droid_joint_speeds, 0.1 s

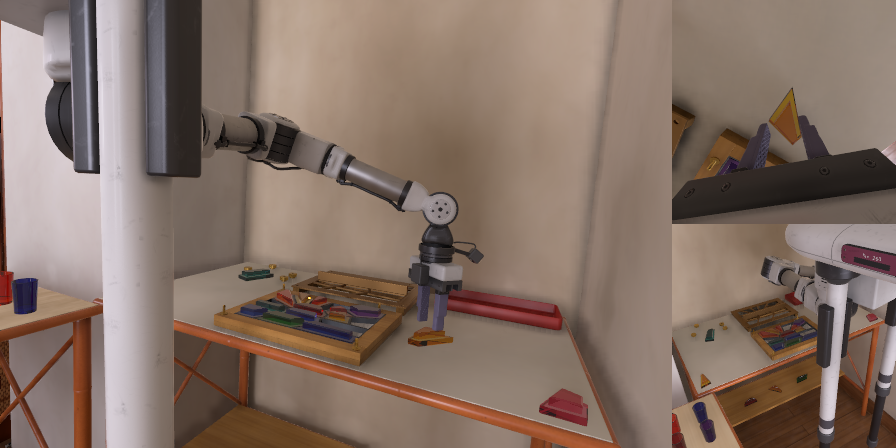R joints -1 97 110 92 83 70 -38, 646 -362 45, 0 0 -100, -77 -63 0, 41. Torso joints 637. Base. Camera -113 -375 297, 96 28 -10, 29 -96 6

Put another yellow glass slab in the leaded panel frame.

[0.03, -0.07, 0.07, -0.05, 0.06, -0.06, 0.00, 0.63, 0.000, 0.000, 0.000, 0.00]
